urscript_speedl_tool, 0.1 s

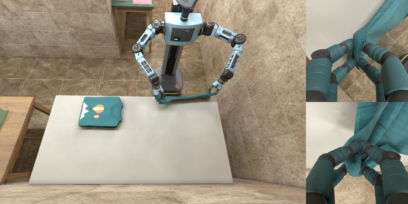R 109 1120 513, 33 82 -47, 82 0 57, 0, tips 19 0 130, 19 7 133, -19 4 132, -19 -14 132. L 568 1144 597, -40 82 -41, -71 0 71, 0, tips 19 5 132, 19 -9 132, -19 -8 133, -19 8 133. Base. Camera 1226, 3 91 40, 100 -3 0

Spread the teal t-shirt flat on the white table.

speedl(in_tool([-0.001, -0.003, 0.008, 0.00, 0.00, 0.00]), a=5) # right
rq_move(255) # right
set_thumb([0.000, 0.000, 0.000]) # right
set_index([0.000, 0.000, 0.000]) # right
set_middle([0.000, 0.000, 0.000]) # right
set_ring([0.000, 0.000, 0.000]) # right
speedl(in_tool([0.001, -0.004, 0.007, 0.00, 0.00, 0.00]), a=5) # left
rq_move(255) # left
set_thumb([0.000, 0.000, 0.000]) # left
set_index([0.000, 0.000, 0.000]) # left
set_middle([0.000, 0.000, 0.000]) # left
set_ring([0.000, 0.000, 0.000]) # left
set_base([0.127, -0.003, 0.00])
